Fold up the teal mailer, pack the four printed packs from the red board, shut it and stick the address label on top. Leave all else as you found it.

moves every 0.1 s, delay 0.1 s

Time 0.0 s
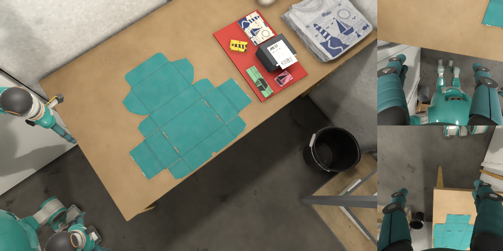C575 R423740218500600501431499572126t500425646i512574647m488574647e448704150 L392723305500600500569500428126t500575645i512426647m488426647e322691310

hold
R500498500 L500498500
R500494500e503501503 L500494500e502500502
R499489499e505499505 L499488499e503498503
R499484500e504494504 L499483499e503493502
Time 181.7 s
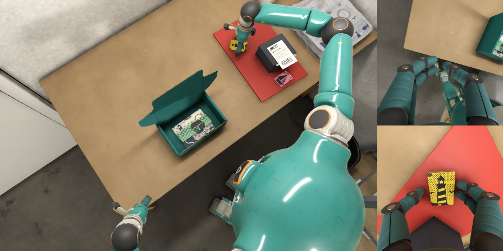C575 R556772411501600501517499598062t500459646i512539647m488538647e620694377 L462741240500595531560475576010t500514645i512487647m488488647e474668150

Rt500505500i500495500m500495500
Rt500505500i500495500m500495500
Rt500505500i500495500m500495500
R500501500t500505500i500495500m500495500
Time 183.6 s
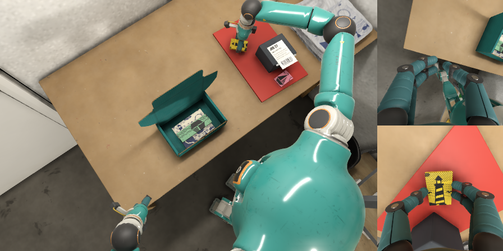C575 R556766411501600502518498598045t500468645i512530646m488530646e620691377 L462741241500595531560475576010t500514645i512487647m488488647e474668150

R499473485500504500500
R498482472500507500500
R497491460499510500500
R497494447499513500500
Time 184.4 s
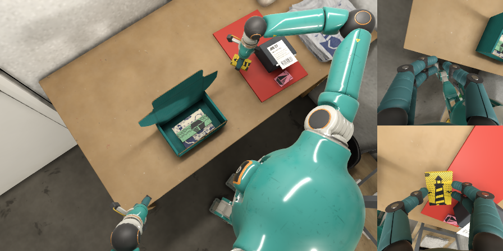C575 R554753378501600502544497590045t500468645i512530646m488530646e627680374 L462741240500595531560475576010t500514645i512487647m488488647e474668150

R492494430499518500500e481513508
R484496434498516499500e463524512
R474498440498514499500
R460500449499512499500
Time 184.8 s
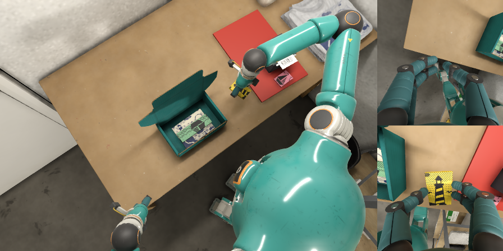C575 R551750349501600502565498576045t500468645i512530646m488530646e618686377 L462740240500595531560475576010t500514645i512487647m488488647e474667150

R448502457499510500500
R442502464499508500500
R441503468500506500500
R446503472500505500500
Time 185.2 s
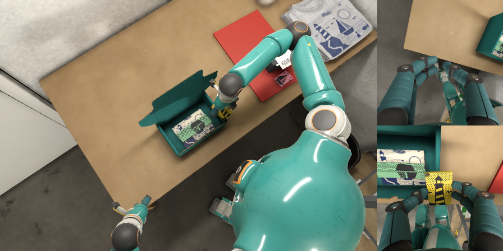C575 R530751329502600501576498565045t500468645i512530646m488530646e585702377 L462741241500595531560475576010t500514645i512487647m488488647e474667151

R454503476500504501500e451499482
R464502483500503501500e465490487
R474501488500503501500e476492489
R487500493
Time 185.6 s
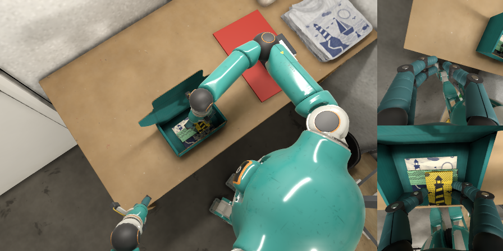C575 R510752318503600502580497560045t500468645i512530646m488530646e562703369 L462741240500595531560475576010t500514645i512487647m488488647e474668150

hold
R500501500
hold
R500502500
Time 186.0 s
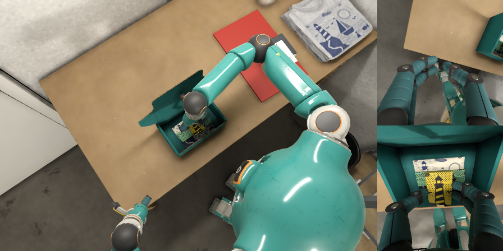C575 R506752316502600502581498559045t500468645i512530646m488530646e559702367 L462741241500595531560475576010t500514645i512487647m488488647e474667150

R500514501
R500527501499499500500
R500531501
R500529500
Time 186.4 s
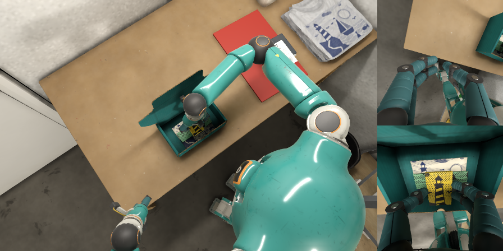C575 R506758317502600501581498559045t500468645i512530646m488530646e560705367 L462741240500595531560475576010t500514645i512487647m488488647e474667150

R500524500
R500518500
R500510500
hold
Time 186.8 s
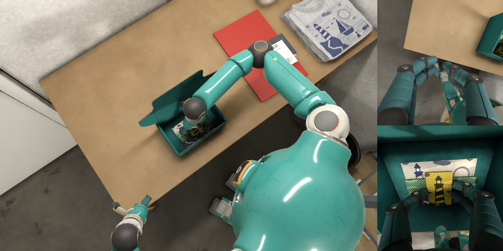C575 R506769317502600501580498559045t500468645i512530646m488530646e561711366 L462741240500595531560475576010t500514645i512487647m488488647e474667150

hold
hold
R500500500
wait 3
R500500500
hold
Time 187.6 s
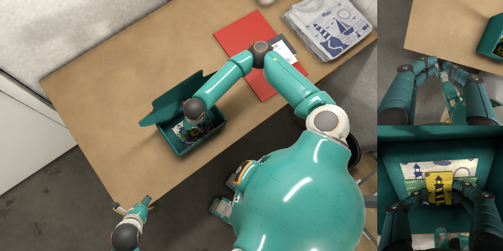C575 R506769317502600501580498559045t500467645i512530646m488530646e561711366 L462741240500595531560475576010t500514645i512487647m488488647e474667150

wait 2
Rt500511498
R500501500t500505499i500496499m500496499
R500503500t500499500i500501500m500501500
Rt500498500i500502500m500502500
Rt500497500i500503500m500503500
Rt500496500i500504500m500504500
Rt500491500i500510500m500511500
Rt500480500i500521500m500521500
Rt500475500i500526500m500526500
R501503500t500479499i500525499m500524499
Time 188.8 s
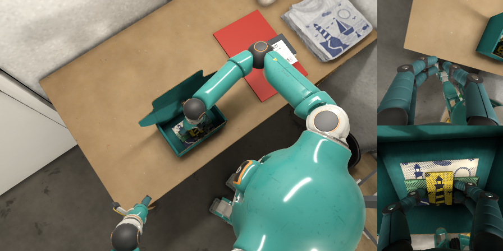C575 R506769317502600501580498559063t500458645i512538646m488539646e561711366 L462741240500595531560475576010t500514645i512487647m488488647e474667150

Rt500495500i500518498m500518498
Rt500504500
Rt500509501i500501500m500502500
Rt500512501i500490502m500491502
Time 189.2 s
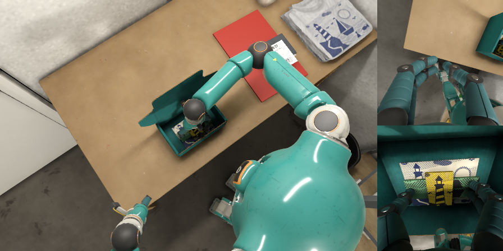C575 R506769316502600501580498559105t500441645i512563645m488563645e561711366 L462741240500595531560475576010t500514645i512487647m488488647e474667150

Rt500515501i500485503m500485503
Rt500515501i500485502m500485502
hold
Rt500507500
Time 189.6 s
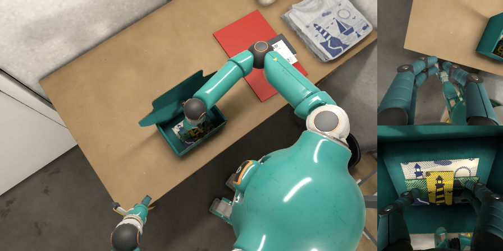C575 R506769316501600500580499559084t500452646i512553647m488554647e561711366 L462741240500595531560475576010t500514645i512487647m488488647e474667150

hold
R501494500i500496500m500496500
R501479500t500499500i500497500m500497500
R501466501t500488499i500505499m500504499
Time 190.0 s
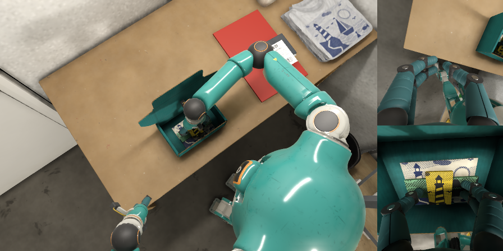C575 R506768316502600501580498559072t500458646i512547647m488548647e561710366 L462741240500595531560475576010t500514645i512487647m488488647e474668150

R503463502
R510470505t500491500
R519481510
R532491517i500501500
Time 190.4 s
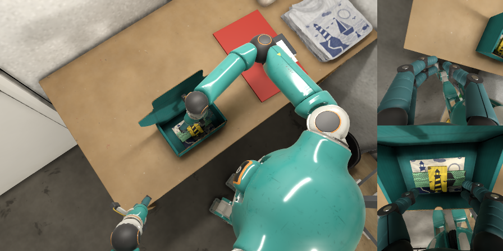C575 R508754318501600501580498559086t500448645i512551646m488551647e562703368 L462741240500595531560475576010t500514645i512487647m488488647e474667150

R543496522m500501500
R554497527500500500500
R561497531
R564497532
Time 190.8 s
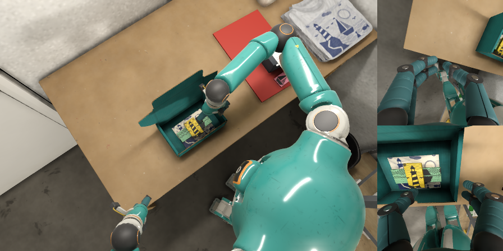C575 R526751327501600501580499559088t500447646i512552646m488552646e581699376 L462741241500595531560475576010t500514645i512487647m488488647e474667150

R564498533
R560498532
R554498530500500500500
R550498530
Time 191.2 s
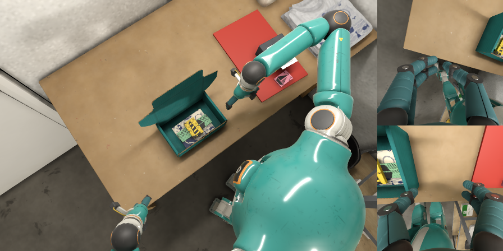C575 R556749343501600500580499560088t500447646i512552646m488552646e626678374 L462741241500595531560475576010t500514645i512487647m488488647e474667150

R550499530
R550499531
R553499533501499500500
R557498535
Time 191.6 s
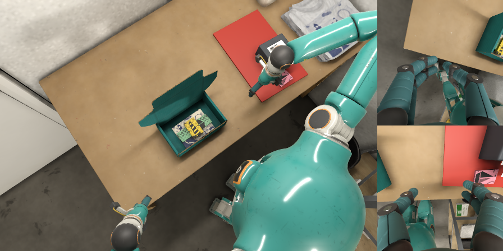C575 R575749354501600500580499560088t500447646i512552646m488552646e641657360 L462741240500595531560475576010t500514645i512487647m488488647e474667150

R554498533e515470460
R548499530e512484472
R537502523e507493484
R526506516
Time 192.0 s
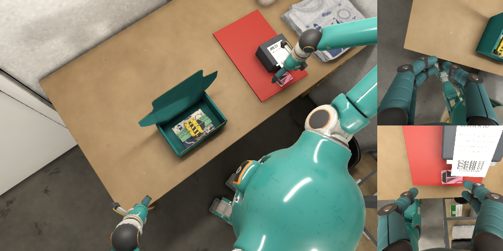C575 R600749370500600500580500560088t500447646i512552646m488552646e649641341 L462741240500595531560475576010t500514645i512487647m488488647e474667150

R515514509
R506520503
R501517500
hold
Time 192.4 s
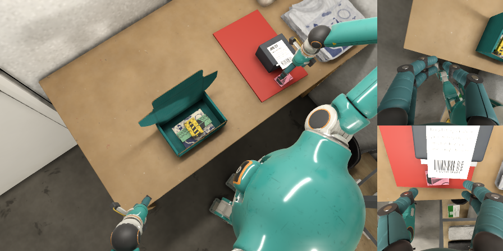C575 R606754373500600500580500560088t500447646i512552646m488552646e649642343 L462741240500595531560475576010t500514645i512487647m488488647e474667150

hold
hold
R500504493
R499508486501499500500
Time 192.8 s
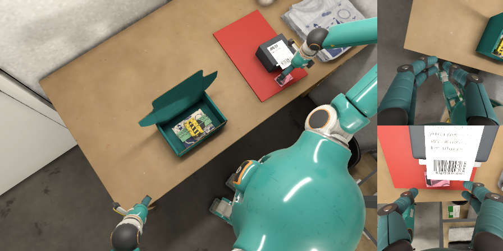C575 R606756373501600500580499560088t500447646i512552646m488552646e648643344 L462741240500595531560475576010t500514645i512487647m488488647e474667150

R499512488
R499516495
R499521499
R500524501
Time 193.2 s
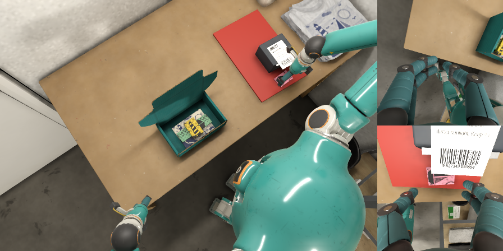C575 R606761369501600501579499561088t500447646i512552646m488552646e646644347 L462741240500595531560475576010t500514645i512487647m488488647e474667150

R499521502
R498515503
R497511503
R498509503
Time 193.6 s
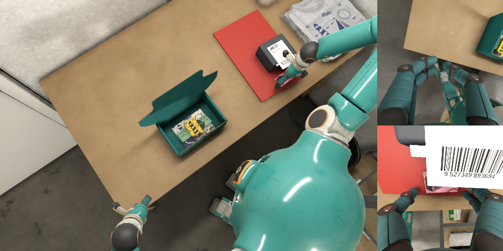C575 R605770370501600501579499561088t500447646i512552646m488552646e644651354 L462741240500595531560475576010t500514645i512487647m488488647e474667150

R499506502
hold
hold
hold
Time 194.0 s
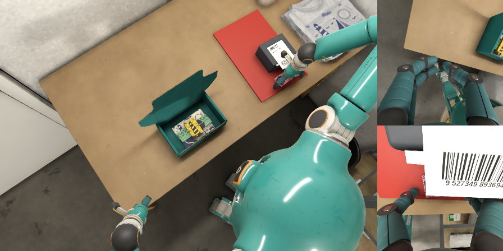C575 R605772370501600501579499561088t500446646i512552646m488552646e644652355 L462741240500595531560475576010t500514645i512487647m488488647e474667150

R500500501t500506500i500494500m500494500
R500499501
hold
R500499500500500499500i500495500m500494500
Ri500494500m500494500
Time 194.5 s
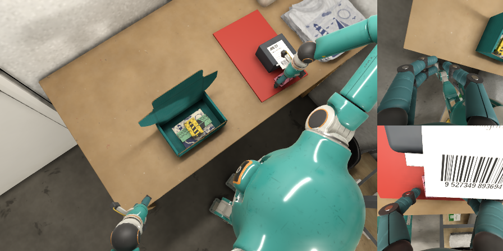C575 R604772371501600501579499561077t500452646i512547646m488547646e644652355 L462741241500595531560475576010t500514645i512487647m488488647e474667150

Rt500501500
R500501500t500503500i500495500m500495500
R500503500t500504500i500495500m500495500
Rt500504500i500495500m500495500
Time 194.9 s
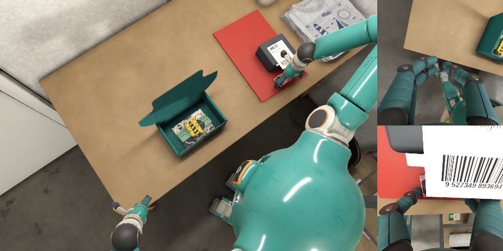C575 R604772371501600501579498561069t500454645i512540646m488540646e644652355 L462741240500595531560475576010t500514645i512487647m488488647e474667150

Rt500505500i500495500m500495500
Rt500501500i500500501
Rm500500501
Rt500505500i500497500m500498500
Rt500509500i500494500m500495500
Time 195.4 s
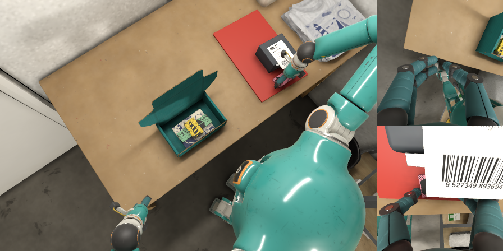C575 R604772371502600501579498561068t500454645i512539647m488538647e644652355 L462741240500595531560475576010t500514645i512487647m488488647e474667150

Rt500513499i500491499m500492499
R500501500
R501498499t500513499i500490499m500490499
R501494498
R502490496
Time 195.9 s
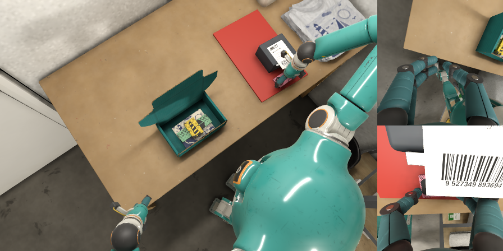C575 R605771370502600501579498561065t500456645i512538647m488538646e644652355 L462741241500595531560475576010t500514645i512487647m488488647e474668150

R505485492
R505483489
R498484487498500499500
R487486486496500498500e504500497
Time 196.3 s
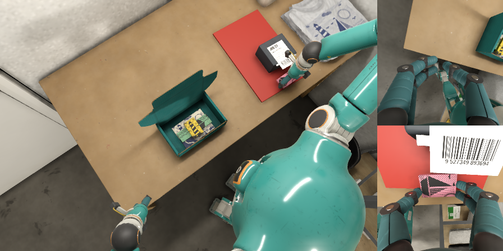C575 R606765367502600501579498561065t500456645i512538647m488538646e645646350 L462741240500595531560475576010t500514645i512487647m488488647e474667150

R474487485495500497500
R463486483495500496500
R453485486495500497500
R445484489497500498500
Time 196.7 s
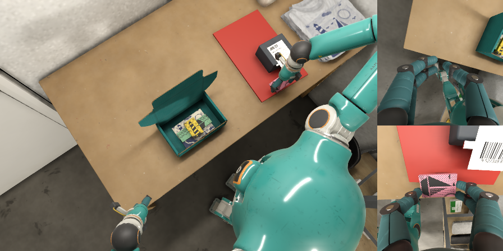C575 R594758360507600494579498561065t500456645i512538647m488538646e645649352 L462741240500595531560475576010t500514645i512487647m488488647e474667150

R441485487
R441487482500501501500
R443489473502501502500
R445492466503501503500e449554532
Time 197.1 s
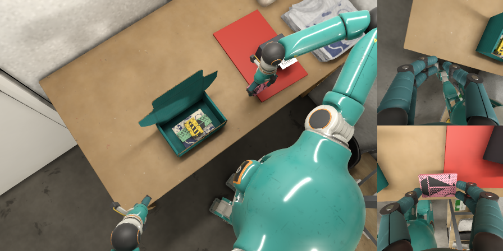C575 R568752352507600493580498560065t500456645i512538647m488538646e636667368 L462741241500595531560475576010t500514645i512487647m488488647e474667150

R445495464504500503500e436550527
R444496464504500503500e425545518
R443499465e420539508
R442502466501501501500e421532498
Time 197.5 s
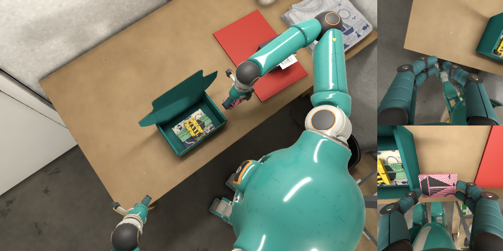C575 R544749337503600500580498560065t500456645i512538647m488538646e609689379 L462740241500595531560475576010t500514645i512487647m488488647e474667150

R443504468e425524490
R444504470
R451505473500500501500
R459502478
